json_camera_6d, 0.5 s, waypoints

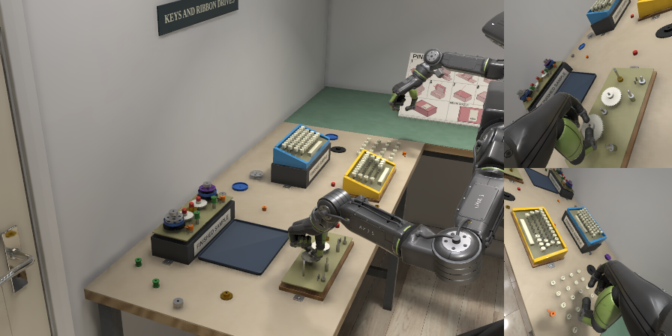R 563 -211 2148, -1 91 41, -99 4 -11, 10, tips 17 29 106, 17 65 108, 6 43 74, -10 40 66, -21 39 59. L 148 224 1474, 0 91 41, 53 35 -77, 3, tips 17 -33 107, 18 -57 109, 6 -44 64, -10 -42 57, -22 -41 53. Base. Camera 1687, 0 -91 -41
{"right": {"position": [0.563, -0.211, 2.148], "rotation": [0.119, 0.412, -0.903, -0.993, 0.042, -0.111], "gripper": 0.010, "thumb": [0.017, 0.029, 0.106], "index": [0.017, 0.065, 0.108], "middle": [0.006, 0.043, 0.074], "ring": [-0.010, 0.040, 0.066], "little": [-0.021, 0.039, 0.059]}, "left": {"position": [0.148, 0.224, 1.474], "rotation": [0.849, -0.221, 0.479, 0.528, 0.350, -0.774], "gripper": 0.003, "thumb": [0.017, -0.033, 0.107], "index": [0.018, -0.057, 0.109], "middle": [0.006, -0.044, 0.064], "ring": [-0.010, -0.042, 0.057], "little": [-0.022, -0.041, 0.053]}, "base": [0.000, 0.000, 0.000]}

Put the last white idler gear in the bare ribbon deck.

{"right": {"position": [0.563, -0.211, 2.149], "rotation": [0.119, 0.411, -0.904, -0.993, 0.042, -0.111], "gripper": 0.010, "thumb": [0.018, 0.030, 0.107], "index": [0.017, 0.065, 0.107], "middle": [0.006, 0.044, 0.074], "ring": [-0.010, 0.040, 0.066], "little": [-0.021, 0.039, 0.059]}, "left": {"position": [0.148, 0.231, 1.476], "rotation": [0.847, -0.223, 0.482, 0.531, 0.340, -0.776], "gripper": 0.000, "thumb": [0.018, -0.037, 0.105], "index": [0.019, -0.052, 0.106], "middle": [0.006, -0.044, 0.064], "ring": [-0.010, -0.041, 0.058], "little": [-0.021, -0.041, 0.052]}, "base": [0.000, 0.000, 0.000]}
